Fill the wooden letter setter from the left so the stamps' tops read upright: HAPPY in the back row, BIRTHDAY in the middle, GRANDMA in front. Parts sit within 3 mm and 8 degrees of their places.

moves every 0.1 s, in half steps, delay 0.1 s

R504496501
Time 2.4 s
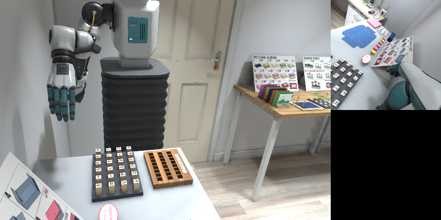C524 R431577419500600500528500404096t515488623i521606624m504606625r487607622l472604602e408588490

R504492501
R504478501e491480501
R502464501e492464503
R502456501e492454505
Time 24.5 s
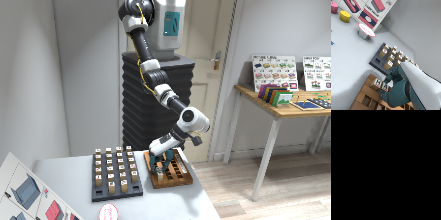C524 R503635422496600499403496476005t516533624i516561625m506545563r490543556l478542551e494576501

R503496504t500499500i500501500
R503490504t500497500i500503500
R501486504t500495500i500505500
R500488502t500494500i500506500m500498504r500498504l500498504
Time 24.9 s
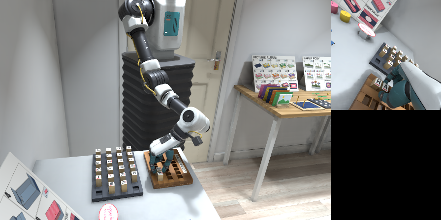C524 R503634422496600499403496476008t516531624i516563626m506545563r490543556l478542551e495576501

R500492502i500504500m500499503l500499503
Ri499501500m500499508r500498507l501498506
Ri499500500m500499507r500499504l501500503
Rt499500500m500500503r500500504l500500503
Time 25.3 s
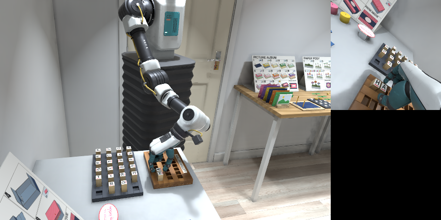C524 R503633422496600499403496476016t516526624i515569626m506543569r490541562l478540556e495576501

R500492502m500500502r500500502l500500502
R500478502m500500502r500500502
R493464506t500501500i500498500m500500503r500499502l501499502
R477460517498500500500t501506499i501493499m500501501r500500501l501500500
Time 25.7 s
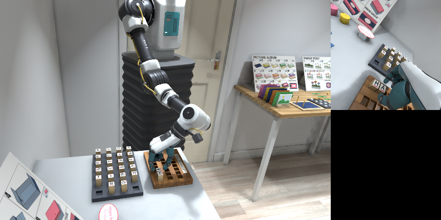C524 R503631422496600499403496476015t515526624i515569626m506543572r490541565l478539558e494577501

R453464530496500501500t500501500i500498500m500501501r500500501l500500501
R425474544492500500500t500505499i500495499r500500499l501500500
R405482554489500498500t499499500i499501500m500500501r500500501l500500501
R392490561489500498500t500499500
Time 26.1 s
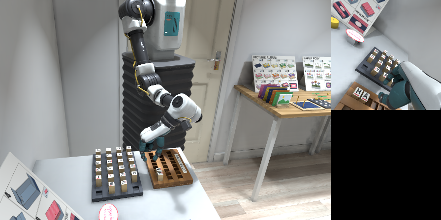C524 R494625427497600496403496476011t515529624i516565625m506544574r490540566l479539559e487583508

R390494561489500498500t500498501
R390496561489500498500
R394500560489500498500
R405504556492498500500
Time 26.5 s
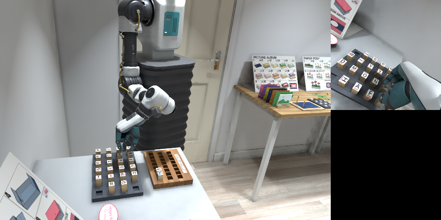C524 R469624440499599487403496476012t515528624i515565625m506544574r490540566l479539560e465590523

R420510547494498499500
R441516532496500499500
R464518522
R486512509498500500500
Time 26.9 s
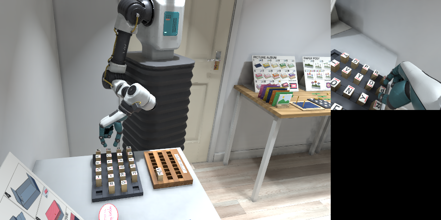C524 R454627448501599483403496475012t515528625i515565625m506544574r490540566l479539560e443588534

hold
hold
hold
hold
hold
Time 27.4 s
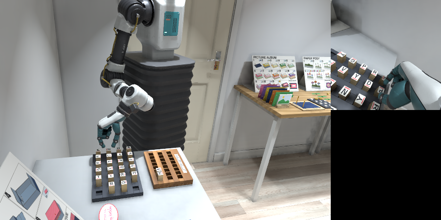C524 R452628449500598482403496475012t515528625i515565625m506544574r490540566l479539560e441588536

R502498500
R504498497
hold
R502498500
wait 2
R502510502
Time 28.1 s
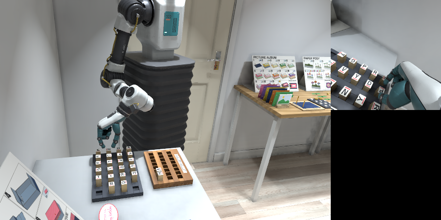C524 R452629449500598482403496475012t515528625i515565625m506544574r490540566l479539560e441588535

R502522502
R503526504
R502522502t500506500i500496500
R502516502
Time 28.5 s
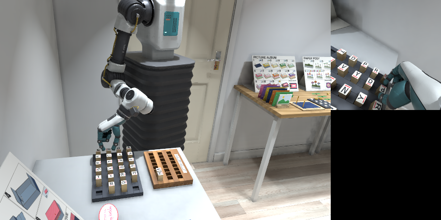C524 R452632449500598482403496475012t515528625i515565625m506544574r490540566l479539560e442588536

R502510500t500506500i500495500
Rt500501500i500499500
Rt501505498i501495498m500500499r500500499l500500499
Rt501510497i502491497m500500497r500500497l500500497
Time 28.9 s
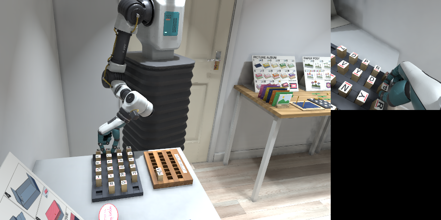C524 R452635449500598482403496475006t515532625i515563626m506544574r490540566l479539560e442588537

Rt501512496i502489496l501500497
Ri501490497m500500497r500500497
R502492502m500500497r500500497l501501498
R502482502i501490497m500500497r500500497l501500498
